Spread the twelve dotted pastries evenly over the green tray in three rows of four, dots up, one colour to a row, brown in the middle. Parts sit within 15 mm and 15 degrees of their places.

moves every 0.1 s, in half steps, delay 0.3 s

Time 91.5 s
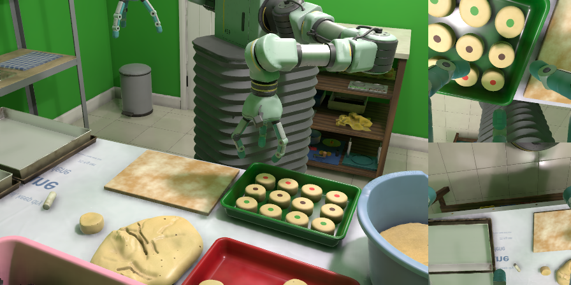C526 R435575607500600500551500414142t500418647i571541647m429541647e419531674 L526622495500600500405500469074t500545647i539478647m461478646e594566517

hold
hold
hold
hold
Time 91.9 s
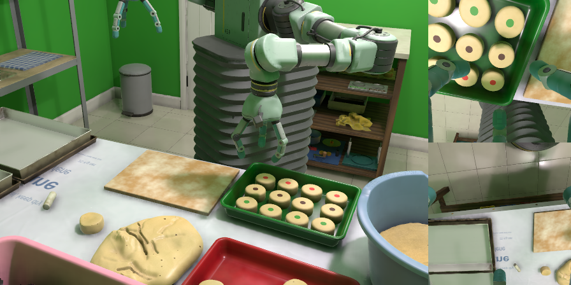C526 R435575607500600500551500414142t500418647i571541647m429541647e419531674 L526622495500600500405500469074t500545647i539478647m461478646e594566517

done
